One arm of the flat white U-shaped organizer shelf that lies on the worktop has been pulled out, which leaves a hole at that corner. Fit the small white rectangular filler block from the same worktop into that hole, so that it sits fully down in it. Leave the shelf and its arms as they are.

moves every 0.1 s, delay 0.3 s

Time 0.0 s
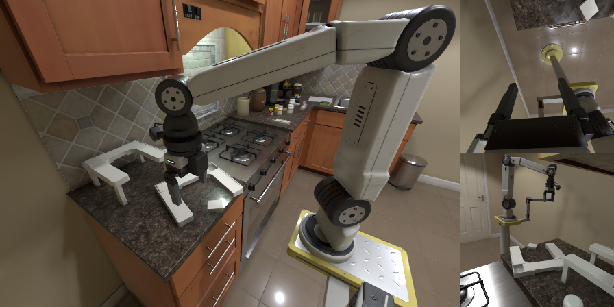C530 R477566323500600500554500584068

hold
R500503504500499500500
R501508509500498500500
R502516518500495500500
R503524528500492500500
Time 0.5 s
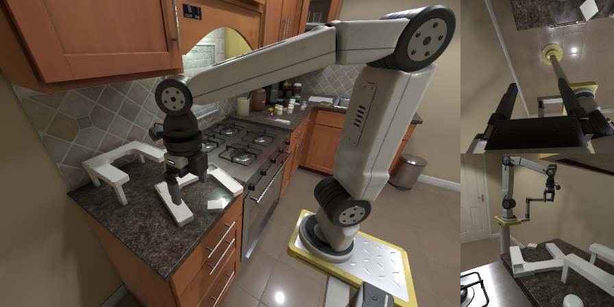C530 R477566323500600500553500585068

R504530535500490500500
R505534539500489500500
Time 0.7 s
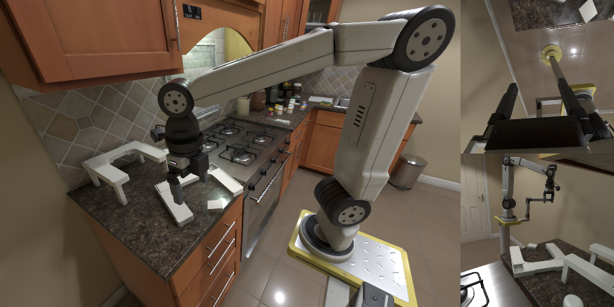C530 R477568325500600500552500586068

R505536542500487500500
R505536542500486500500
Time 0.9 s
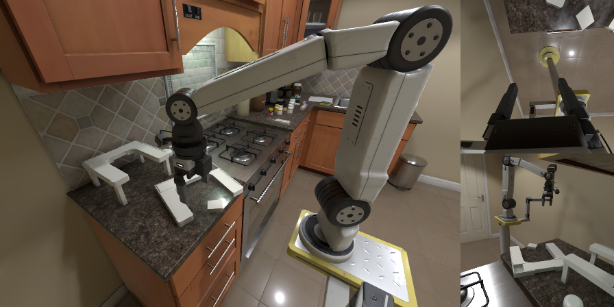C530 R478574332500600500546500589068

R505536542501486500500
R505536542501486500500
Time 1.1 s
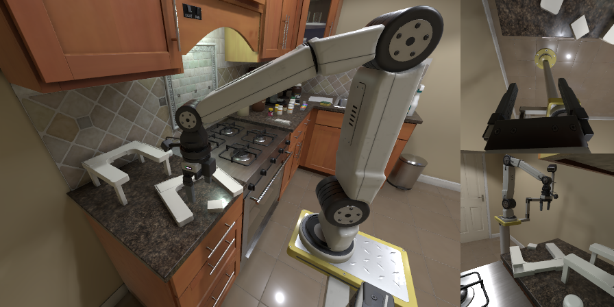C530 R479582341500600500538500592068

R504536541500486500500
R504538539500487500500
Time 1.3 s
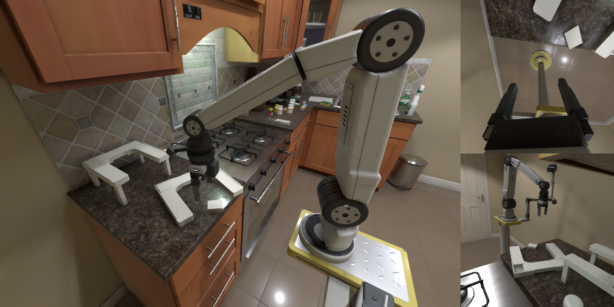C530 R480592352500600500526500597068

R504541537501487500500
R504543534501487500500
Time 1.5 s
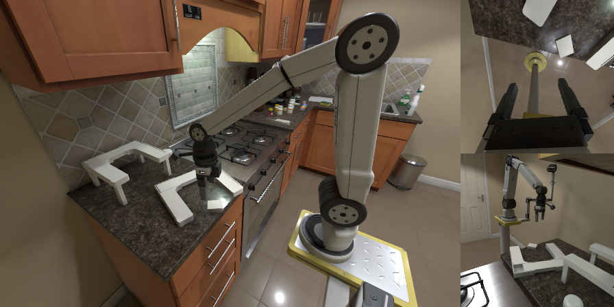C530 R481597359500600500518500598068

R503543529500489501500
R502542522500491501500
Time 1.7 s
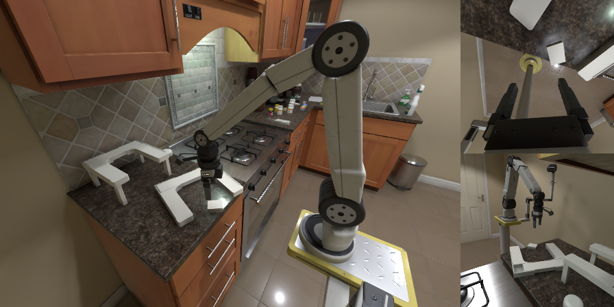C530 R482606367500600499508501600068

R502536513501494500500
R501526506
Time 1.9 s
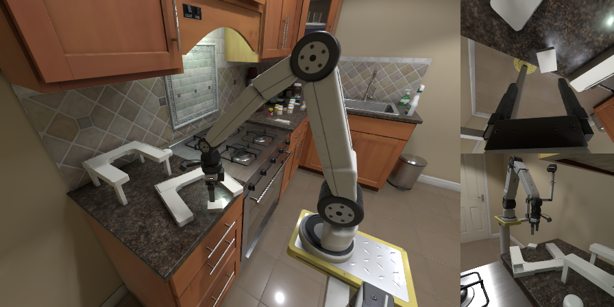C530 R483618375500600499497501600068

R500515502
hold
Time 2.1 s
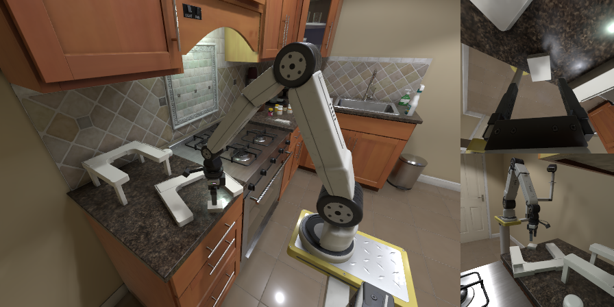C530 R483624378500600499493501600068

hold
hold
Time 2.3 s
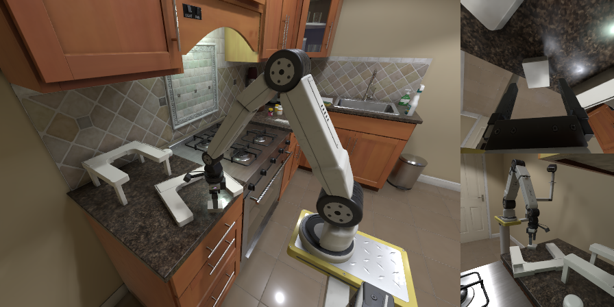C530 R483629379500600500492500600068

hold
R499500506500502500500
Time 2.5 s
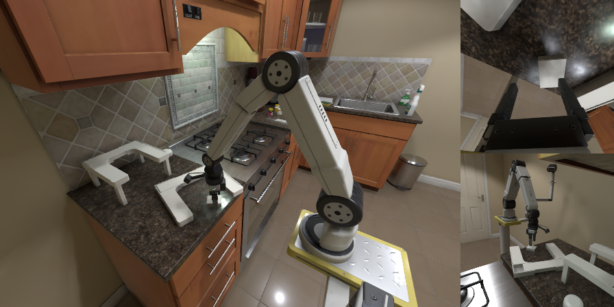C530 R483630379500600500492500600068

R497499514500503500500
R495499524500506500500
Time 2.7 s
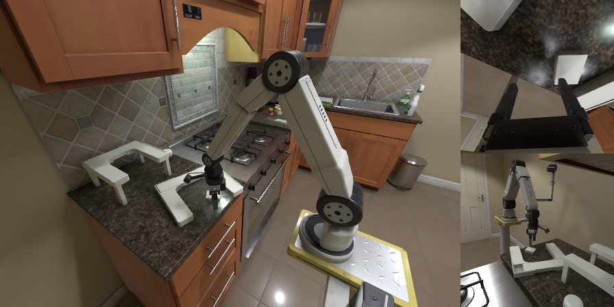C530 R483630379500600500492500600068

R493500530500507500500
R494504526500506500500
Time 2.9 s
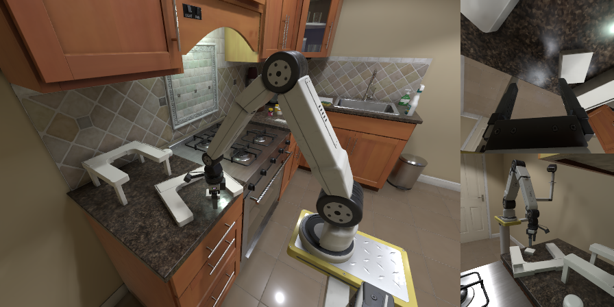C530 R483630381500600500494500600068

R496509517
R498513509500501500500
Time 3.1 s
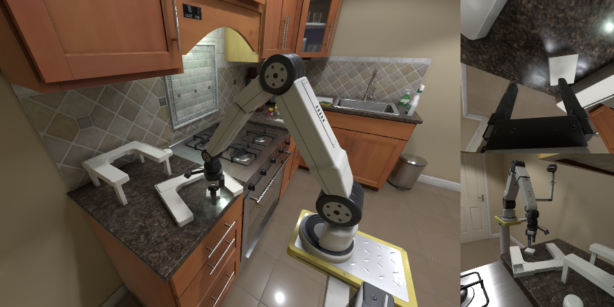C530 R482629387500600500498500600068

R499513503
hold
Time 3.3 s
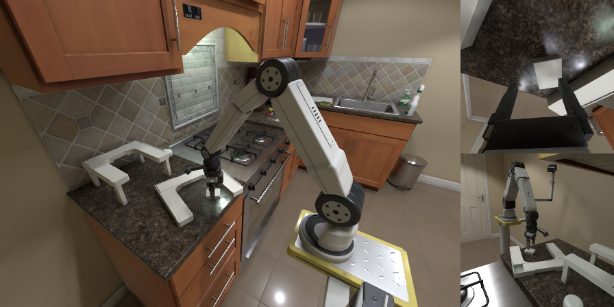C530 R481631392500600500502500600068

R500505499
R500505499499500500500
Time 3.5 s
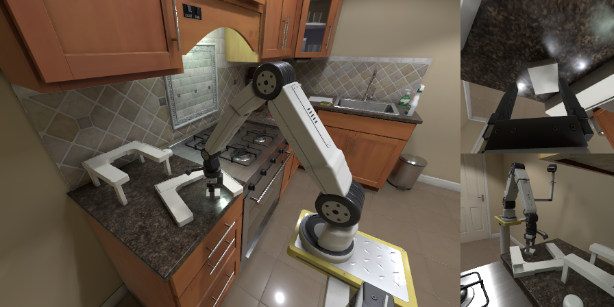C530 R480633393500600500502500600068

hold
hold
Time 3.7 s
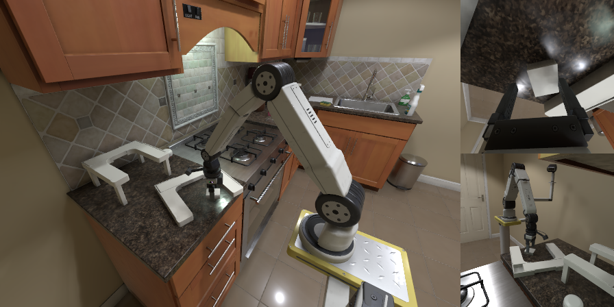C530 R480634394500600501503499600068

R500500498
R500495498
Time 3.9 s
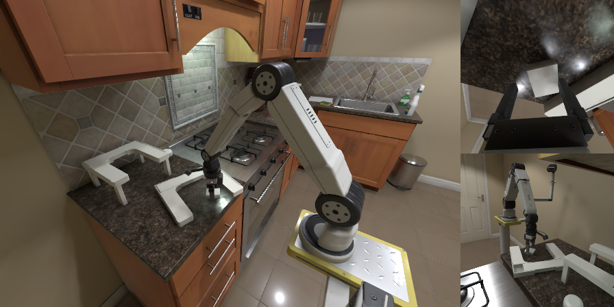C530 R480634394500600501503499600068

R500492502499498500500
R499492506499496500500
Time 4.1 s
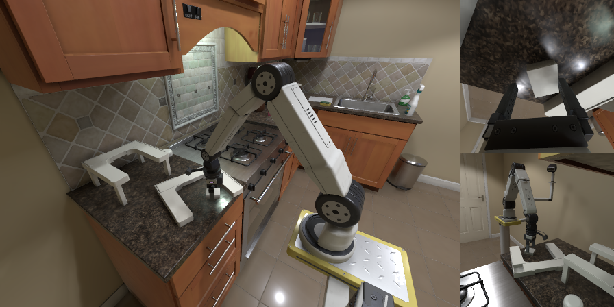C530 R480634393500600501503499600068

R499495508500496500500
R499498507500496500500
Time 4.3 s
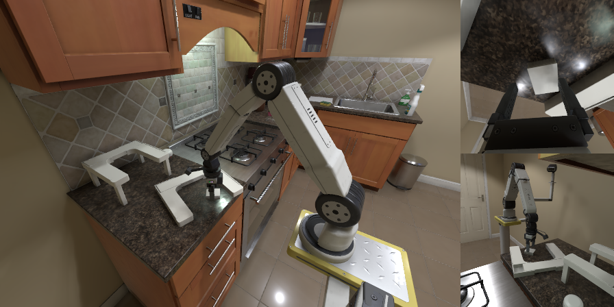C530 R480632394500600500502500600068

hold
hold
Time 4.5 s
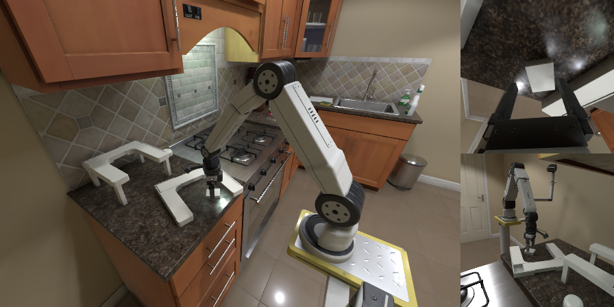C530 R480631395500600500499500600068

hold
R500504500
